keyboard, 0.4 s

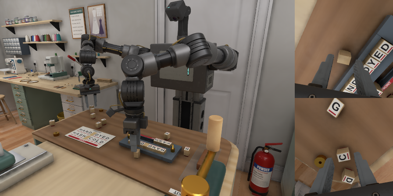R -346 368 1037, 0 100 0, -92 0 -40, 36. L -50 370 587, 0 100 0, 23 0 97, 36. Base. Camera 433, -1 30 95, 100 2 0

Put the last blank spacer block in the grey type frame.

L> f18 w1 e1
